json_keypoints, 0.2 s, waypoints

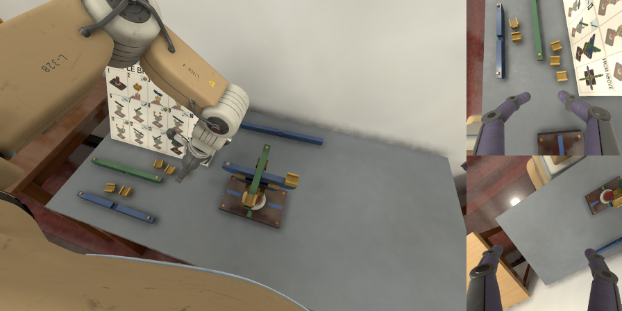R 353 -294 422, 0 0 -100, 49 87 0, 126, tips 0 -74 146, 0 74 147. L 350 292 144, -1 44 -90, 100 1 -1, 42, tips 0 30 146, 0 -29 147. Base. Head 23 54. Camera 84 27 701, 53 23 -82, 39 -92 0
{"right": {"points": [353.7, -293.7, 541.8, 317.4, -357.7, 422.2, 389.0, -230.4, 421.5], "thumb": [0.0, -74.4, 146.1], "index": [0.0, 73.7, 146.7]}, "left": {"points": [351.8, 238.5, 251.1, 381.6, 292.0, 143.3, 319.3, 291.4, 143.8], "thumb": [0.0, 29.6, 146.2], "index": [0.0, -29.3, 146.6]}, "base": [0.0, 0.0, 0.000], "head": [0.398, 0.951]}

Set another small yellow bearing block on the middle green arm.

{"right": {"points": [353.7, -293.7, 541.8, 317.3, -357.8, 422.2, 388.9, -230.4, 421.4]}, "left": {"points": [366.1, 273.1, 207.5, 398.3, 334.4, 104.6, 335.9, 334.8, 104.3], "thumb": [0.0, 29.7, 146.2], "index": [0.0, -29.4, 146.5]}}
